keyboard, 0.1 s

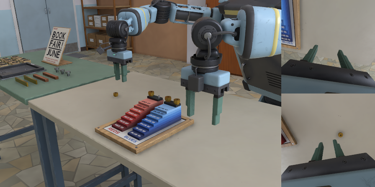R -100 334 1150, 0 100 2, -70 -1 72, 33. L 146 298 652, -1 100 0, 68 1 -73, 66. Base. Camera 434, -2 33 94, 100 5 0

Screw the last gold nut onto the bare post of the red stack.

R> a9 f9 w12 q9
